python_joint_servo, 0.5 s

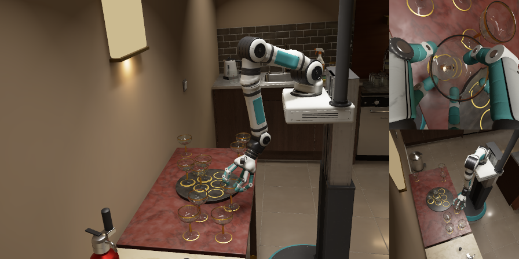R joints -42 59 132 2 -51 109, 398 293 137, 50 40 -77, 41 -89 -20, 78, tips 0 -52 147, 33 -11 144, 29 44 147, -22 30 145, -34 -11 145. Torso joints 981. Camera 247 1717 954, 20 -92 -35, -98 -18 -8
arm.servo_j([-0.728, 1.034, 2.302, 0.037, -0.893, 1.905])
arm.gripper.move(0.078)
arm.move_thumb(0.000, -0.052, 0.147)
arm.move_index(0.033, -0.011, 0.144)
arm.move_middle(0.029, 0.044, 0.147)
arm.move_ring(-0.022, 0.030, 0.145)
arm.move_little(-0.034, -0.011, 0.145)
torso.move(0.981)

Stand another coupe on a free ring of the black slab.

arm.servo_j([-0.473, 0.993, 2.424, 0.030, -0.977, 1.906])
arm.gripper.move(0.069)
arm.move_thumb(0.000, -0.044, 0.145)
arm.move_index(0.037, -0.012, 0.145)
arm.move_middle(0.026, 0.031, 0.145)
arm.move_ring(-0.023, 0.032, 0.145)
arm.move_little(-0.037, -0.012, 0.145)
